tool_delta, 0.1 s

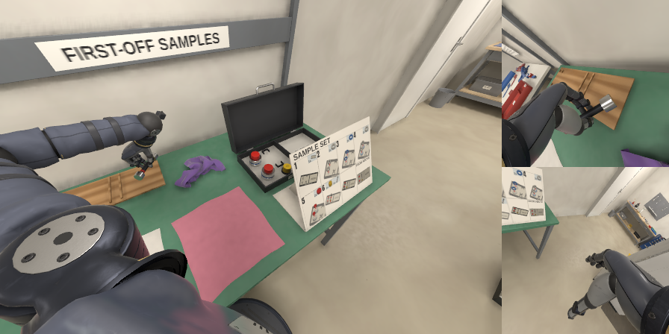R 578 235 -42, 0 100 0, 52 0 85, 96, tips 15 -12 123, 21 106 124, 4 106 125, -13 107 122, -28 104 102. L -412 477 476, 0 100 0, 100 0 -7, 10, tips 15 -33 125, 24 -58 126, 6 -58 125, -10 -43 56, -22 -41 51. Base. Head 32 46. Camera 1460, 0 72 70, 100 0 0

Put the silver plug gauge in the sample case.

R498499500500500500500 L500501498500500500490t503477491i497515494m499510495r500500500l501501501 B500500434
